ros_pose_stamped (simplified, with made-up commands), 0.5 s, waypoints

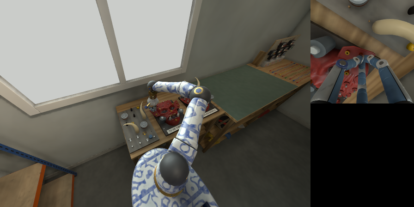R 525 -157 929, 0 0 -100, 100 -4 0, 0, tips 0 -6 147, 7 4 148, -5 2 147. Base. Camera 10 112 1612, 60 -34 -72, -49 -87 0
pose: {position: {x: 0.5255, y: -0.1575, z: 0.9293}, orientation: {x: 0.723, y: 0.691, z: -0.001, w: 0.003}}
gripper: {position: 0.0000}
thumb: {thumb_x: 0.0000, thumb_y: -0.0064, thumb_z: 0.1470}
index: {index_x: 0.0069, index_y: 0.0040, index_z: 0.1475}
middle: {middle_x: -0.0049, middle_y: 0.0019, middle_z: 0.1471}
base: {forward: 0.0000, left: 0.0000, turn_left: 0.000}

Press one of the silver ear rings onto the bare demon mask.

pose: {position: {x: 0.5253, y: -0.1565, z: 0.9174}, orientation: {x: 0.722, y: 0.691, z: -0.001, w: 0.002}}
gripper: {position: 0.0088}
thumb: {thumb_x: 0.0000, thumb_y: 0.0084, thumb_z: 0.1383}
index: {index_x: -0.0132, index_y: -0.0071, index_z: 0.1334}
middle: {middle_x: 0.0139, middle_y: -0.0082, middle_z: 0.1336}
